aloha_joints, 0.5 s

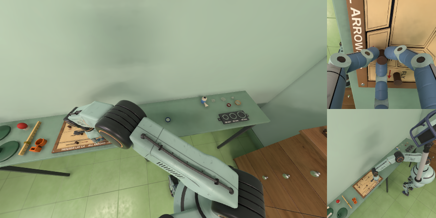R joints -55 60 60 -8 56 86, 363 537 33, 1 -1 -100, 89 -46 2, 11, tips 0 -12 147, 12 7 147, -13 7 147. Torso joints 292. Base. Camera 43 197 713, 57 -10 -82, -17 -98 0
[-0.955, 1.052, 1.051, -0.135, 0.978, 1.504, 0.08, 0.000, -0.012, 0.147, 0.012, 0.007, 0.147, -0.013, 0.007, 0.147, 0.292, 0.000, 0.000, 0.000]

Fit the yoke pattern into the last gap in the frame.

[-0.954, 1.060, 1.050, -0.136, 0.971, 1.504, 0.13, 0.000, -0.017, 0.147, 0.016, 0.009, 0.147, -0.017, 0.010, 0.147, 0.292, 0.000, 0.000, 0.000]
